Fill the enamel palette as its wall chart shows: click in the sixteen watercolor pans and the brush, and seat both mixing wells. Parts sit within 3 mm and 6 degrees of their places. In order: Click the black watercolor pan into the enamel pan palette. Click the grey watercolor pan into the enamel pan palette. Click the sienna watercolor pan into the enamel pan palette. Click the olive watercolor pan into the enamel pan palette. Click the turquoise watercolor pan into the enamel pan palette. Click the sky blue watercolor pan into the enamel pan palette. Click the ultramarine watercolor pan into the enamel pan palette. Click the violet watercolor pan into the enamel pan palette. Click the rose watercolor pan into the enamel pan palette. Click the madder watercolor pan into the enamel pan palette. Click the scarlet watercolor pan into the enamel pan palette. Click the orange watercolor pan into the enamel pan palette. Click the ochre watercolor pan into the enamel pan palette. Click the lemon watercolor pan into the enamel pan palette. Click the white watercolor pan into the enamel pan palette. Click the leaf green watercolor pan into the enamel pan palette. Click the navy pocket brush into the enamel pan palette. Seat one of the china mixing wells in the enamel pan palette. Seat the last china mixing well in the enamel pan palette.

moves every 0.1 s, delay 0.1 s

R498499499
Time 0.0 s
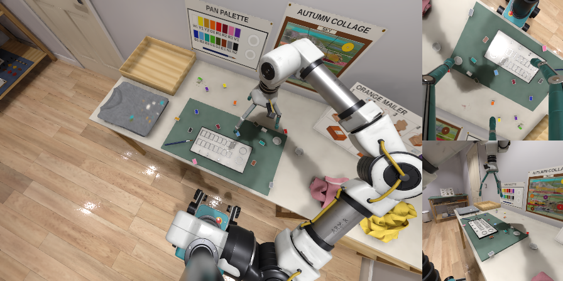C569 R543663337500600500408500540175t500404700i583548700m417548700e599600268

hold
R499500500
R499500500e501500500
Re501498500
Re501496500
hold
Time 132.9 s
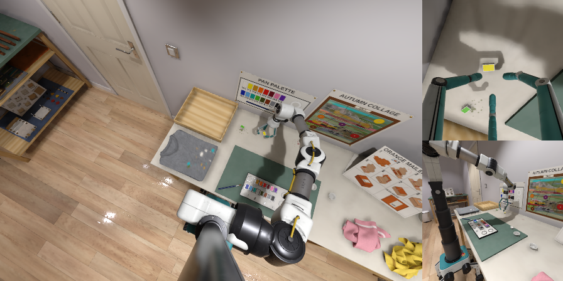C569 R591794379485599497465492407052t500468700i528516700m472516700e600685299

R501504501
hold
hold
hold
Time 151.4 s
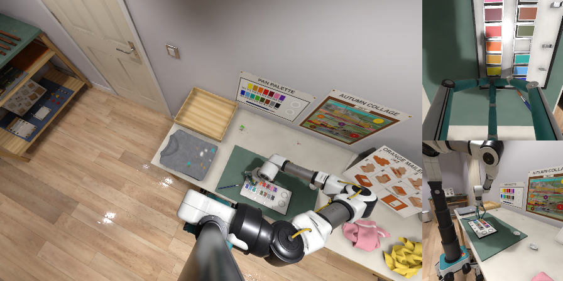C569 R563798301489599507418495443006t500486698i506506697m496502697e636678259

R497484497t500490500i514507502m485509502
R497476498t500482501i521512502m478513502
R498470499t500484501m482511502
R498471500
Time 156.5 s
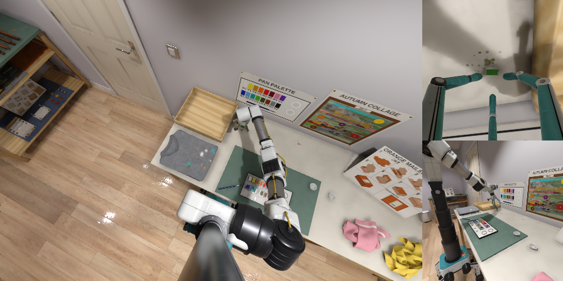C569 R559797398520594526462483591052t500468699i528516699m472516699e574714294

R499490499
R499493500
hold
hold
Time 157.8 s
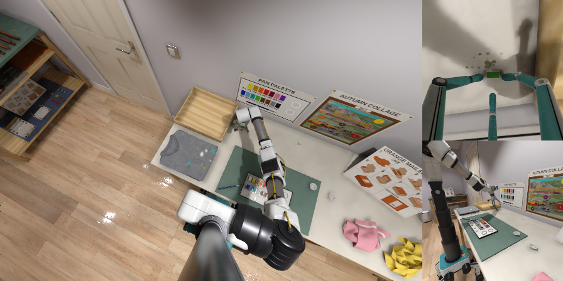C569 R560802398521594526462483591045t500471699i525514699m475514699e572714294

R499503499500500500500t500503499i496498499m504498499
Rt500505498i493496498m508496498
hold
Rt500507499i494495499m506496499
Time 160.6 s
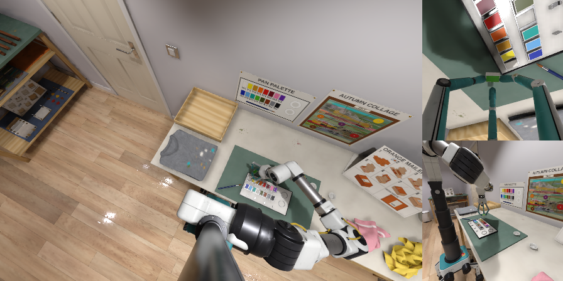C569 R568790307478594526404484478026t500478699i519512699m488507697e632697218

R508508435499471501500
R506513449499477501500
R503515467499485500500
R501513483
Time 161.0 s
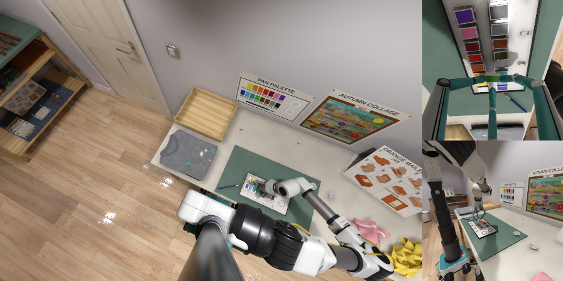C569 R571793283470594516418483445026t500478699i519511699m488507697e636684206

R499509492500496500500
hold
hold
R498499500
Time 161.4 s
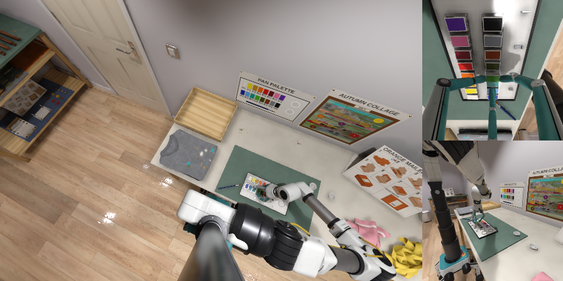C569 R572796280469594514421483441026t500478699i519511699m488507697e636684205

hold
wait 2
R498501500500499499500
R497503501499498499500
R497504501
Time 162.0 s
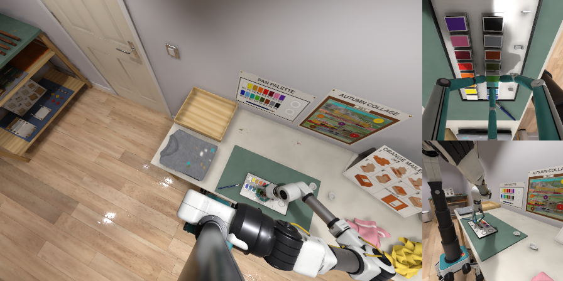C569 R571797280469594513422483440026t500478699i519511699m488507697e636685206

R497504500t500503500i496494499
R498503499t500501500i499498500
R498503499t500500499i501500500
R499501500t500499500i501501500m499501500
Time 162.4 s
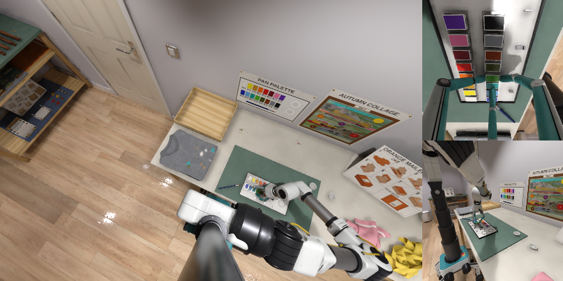C569 R571798280469594513422483440027t500477699i520512700m488507697e636686207

R499498500t500498500i501501500m498501500
R499492500t500497500i502501499m497502500
R499488499500500499500t500499500i501500500m499501500
R502489498499500497500t500501500m495503501
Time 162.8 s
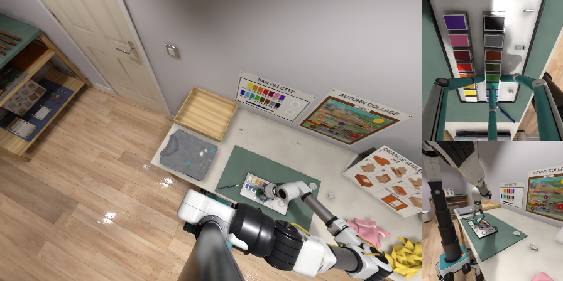C569 R571797280469594513422483439032t500474699i521513699m485508697e636686207

R504494496498500495500i499499500m498501502
R502499497496501491500t500506501i494496500m504498502
R499501499495502488500t500510501i490494500m508495501
R496504501495502487500t500511500i490494500m509495500
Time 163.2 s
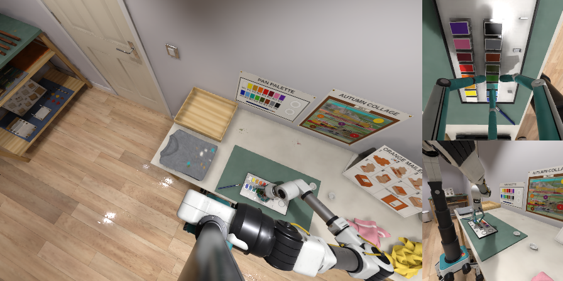C569 R573796279476596510421486440027t500479700i518511699m486508699e636685207

R497507501495501489500t500506500i491495500m504498500
R498509500497501493500t500505500i496498500m502499500
R499511499t500501500i499499500m502499500
R499511498t500506498i495496498m508496497
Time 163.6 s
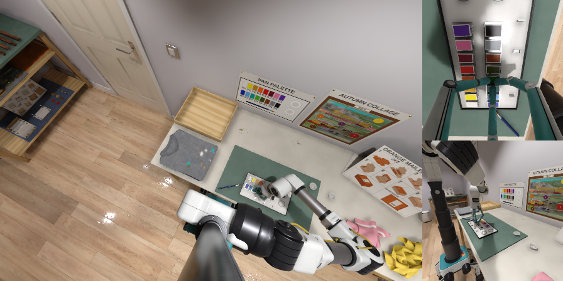C569 R573797280487599507419493442009t500488699i508507699m492505699e635691212

Rm507496497
hold
hold
R496501496
R496493497498500500500m503499499
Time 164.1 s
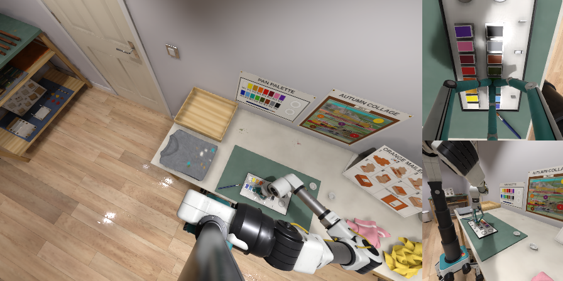C569 R574798280488599507419494442002t500491697i505505697m496502698e635692212

R495486497497500497500t500497501i503500501m497502501
R495478500496500494500t500487502i512506502m487508502
R495475501496500491500t500481502i517510502m481512502
R496476501495500490500i515509501m483510501
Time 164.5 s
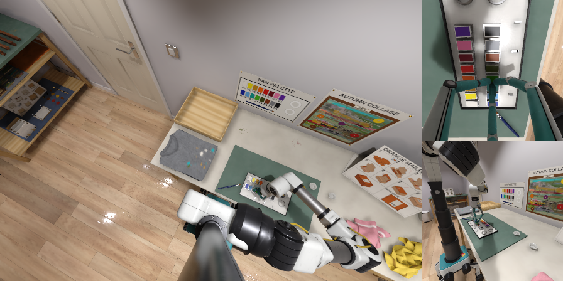C569 R573795279491599504418495442010t500486699i509506698m492504698e634692213

R497483500496500492500t500493500
R499490500m497502500
hold
hold
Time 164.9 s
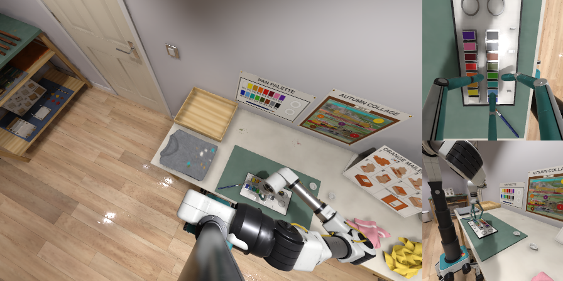C569 R573788279500600500418500443044t500472700i524514699m475514700e634695218

hold
hold
Rt500496501i503502501m497502501
Rt500480504i517510504m483510504
Rt500456504i538522504m462522504
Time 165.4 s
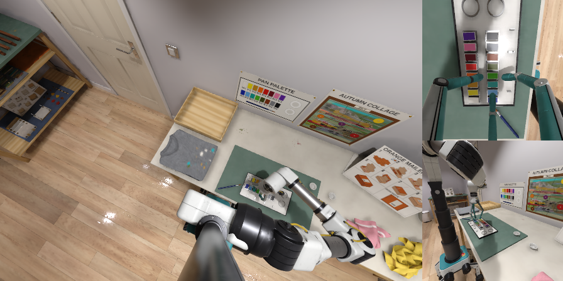C569 R573788279500600500418500443049t500469700i526516700m474515700e633695218

Rt500449500i549528499m451528499
Rt500455496i540523496m460523496
Rm478513495
hold
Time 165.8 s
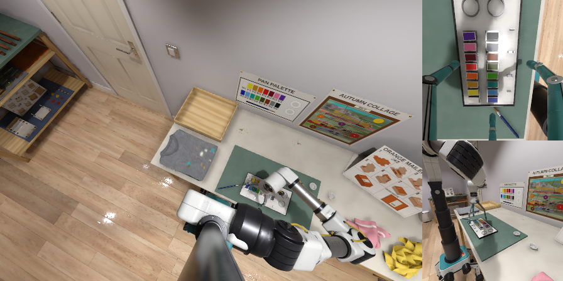C569 R573788279500600500418500443171t500408701i579546701m420546701e633695218

Rt500498499i502501499m498501499
hold
R497499500500499500500t500506499i496497499m505497500
R494499500500497500500t500511500i491494500m510494500
R489499501500493500500t500512500i490494500m510494500
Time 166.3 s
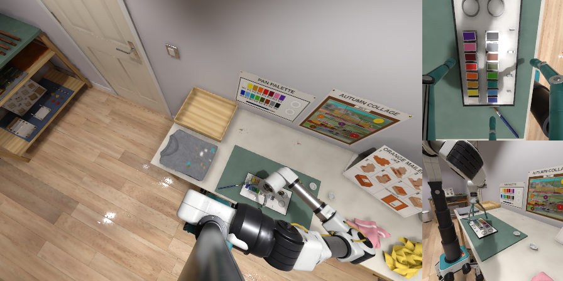C569 R573788279500600499418500442172t500408699i580546699m420546700e633695218

R482499502500488500500t500512500i489494500m510494500e498504510
R476499503500483500500t500512500i490494500m510494500
R472499503500480500500t500512500i490494500m510494500
R470500503500478500500t500512500i490494500m510494500
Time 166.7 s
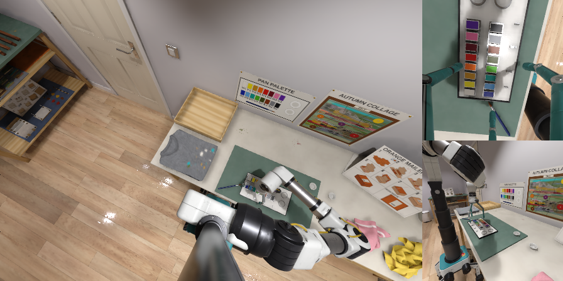C569 R567789280500600500428500431139t500425700i566538700m434538700e632698222

R469500503500478500500t500512500i490494500m510494500
R469501503500477500500t500512500i490494500m510494500
R469501504500477500500t500512500i489494500m510494500
R469501504500477500500t500512500i489494500m510494500
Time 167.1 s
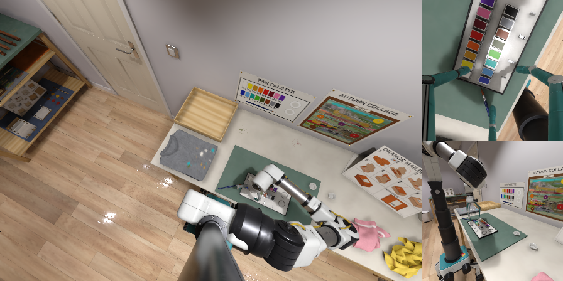C569 R557789281500600499448500415108t500441700i553530699m447530700e629704229

R469502504500477500500t500512500i489494500m510494500
R469502503500477500500t500512498i490494500m511494500
R469503504500477500500t500512487i490494491m511494493
R470503504500478500500t500512477i490494481m511494483
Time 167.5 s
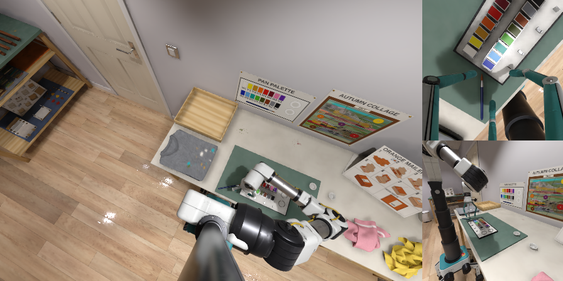C569 R548790282500600499473500404077t500457698i539522699m460523699e624709237

R469504504500478500500t500512472i490494471m510494471
R469508504500478500500t500511482i491495478m509495476
R469516504500477500500t500510492i491495488m508496486
R473524503500479500500t500509498i491495497m508495496
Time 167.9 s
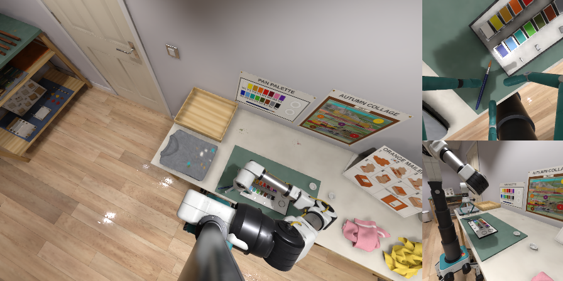C569 R538792284500600499498499400043t500473668i525514669m475514669e619714245

R477531503500483500500i495497499m505497499e486510514
R483531502501488500500i496498500m504497500
R490527501t500503499i497498499m503499499
R495518499t500500501i499500500m502499500
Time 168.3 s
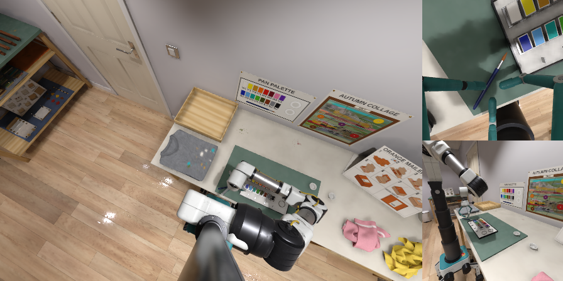C569 R531802285501600500517499402027t500481667i517510668m482510667e613718251

R498509499500499500500t500499500
hold
hold
hold
R498504500
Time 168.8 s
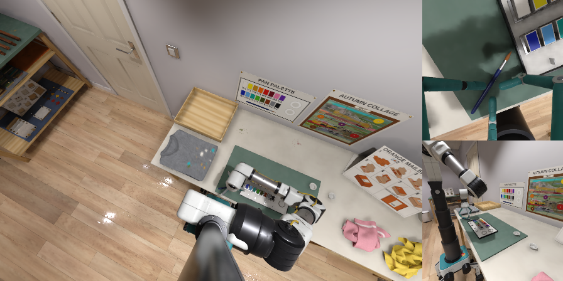C569 R531806285501600500519500402026t500480667i517510667m484509667e611720251

R497509500500501501500
R497512500
R498512500
R498508500
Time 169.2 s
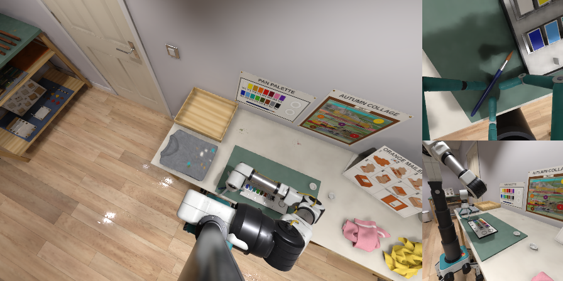C569 R530808285500600499518499402026t500480667i517510667m484509667e611720251

R499505499
hold
R499501499
hold
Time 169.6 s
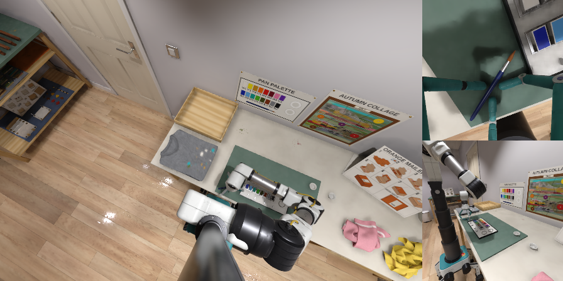C569 R530811285500600500518500402026t500480667i517510667m484509667e610721250

Rt500504500i496497500m504498500
Rt500504501
Rt500504501i496497500m504498500
Rt500504500i496498500m504498500
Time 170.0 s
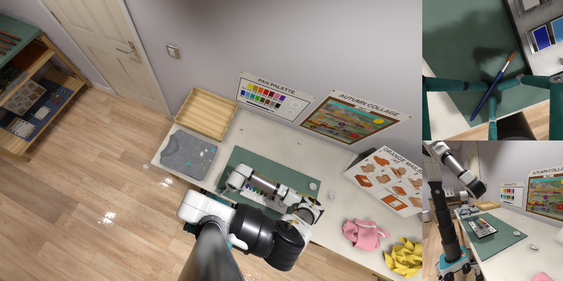C569 R530811285499600500518500402018t500484667i513507667m487507667e610721250

R499500499t500505500i496498500m504497500
Rt500505500i496498500m504497500
Rt500499500i496497500m504497500
Rt500499500i496497500m504497500
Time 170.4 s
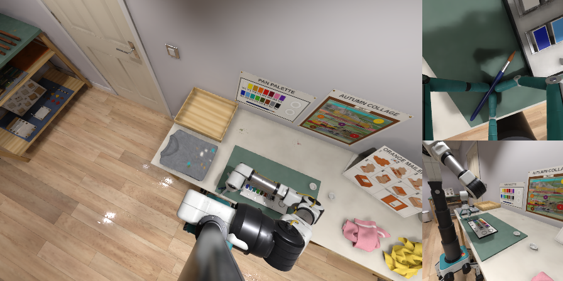C569 R530810285500600500518500402010t500487668i509506668m491505668e610721250

Ri496497500m504497500
Ri496497500m504497500
Rt500501500i499499499m501499499
Rt500504498i496497497m504498497
Rt500506497i494496495m506496495
